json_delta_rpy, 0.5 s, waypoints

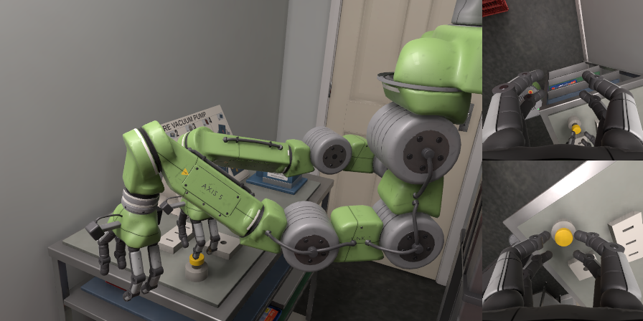R 499 172 98, 0 0 -100, 87 -49 0, 36, tips 19 -26 147, 18 26 147, -18 26 147, -18 -26 147. L 493 425 175, 18 10 -98, 95 -28 14, 59, tips 18 38 147, 18 -38 147, -18 -38 147, -18 38 147. Base. Camera 61 878 644, 40 -84 -36, -89 -45 5

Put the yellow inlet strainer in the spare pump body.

{"right": {"position": {"x": 1.3, "y": -2.0, "z": -5.9}, "thumb": {"thumb_x": 0.0, "thumb_y": -0.1, "thumb_z": 0.0}, "index": {"index_x": 0.0, "index_y": -0.1, "index_z": -0.1}, "middle": {"middle_x": 0.0, "middle_y": 0.1, "middle_z": -0.1}, "ring": {"ring_x": 0.0, "ring_y": -0.1, "ring_z": -0.1}}, "left": {"position": {"x": 0.1, "y": -0.4, "z": 0.2}, "thumb": {"thumb_x": 0.0, "thumb_y": -0.2, "thumb_z": 0.0}, "index": {"index_x": 0.0, "index_y": -0.3, "index_z": 0.0}, "middle": {"middle_x": 0.0, "middle_y": -0.3, "middle_z": 0.0}, "ring": {"ring_x": 0.0, "ring_y": 0.3, "ring_z": 0.0}}, "base": {"forward": 0.1, "left": 0.0, "turn_left": 0.0}}
